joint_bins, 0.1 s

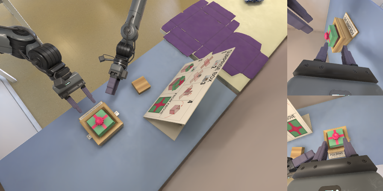R joints -9 54 -71 115 44 -35 -143, 285 -219 175, 68 10 -72, 14 -99 0, 50. L joints -14 11 -53 73 3 13 87, 253 -103 99, 57 -74 -36, -22 28 -93, 45. Torso joints 771. Base. Camera 549 -170 726, -29 27 -92, 56 82 7

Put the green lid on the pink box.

done
